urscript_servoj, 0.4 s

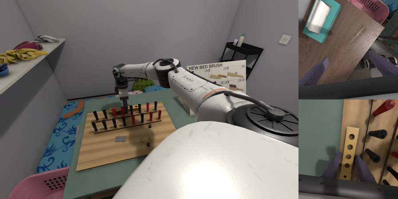R joints 82 42 -102 41 -80 74 -50, 577 -467 784, 0 0 -100, -74 68 0, 46. L joints -42 130 43 82 119 -88 20, 491 385 1043, 0 0 -100, 0 -100 0, 128. Torso joints 335. Base. Head -55 38. Camera 119 -71 1316, 45 -65 -62, -82 -57 0
servoj([1.4315, 0.7406, -1.7811, 0.7116, -1.4019, 1.2976, -0.8708]) # right
rq_move(163) # right
servoj([-0.7410, 2.2687, 0.7573, 1.4393, 2.0754, -1.5314, 0.3440]) # left
rq_move(0) # left
set_torso([0.335])
set_base([0.000, 0.000, 0.0000])
set_head([-0.9604, 0.6644])

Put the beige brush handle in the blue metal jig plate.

rq_move(255) # right
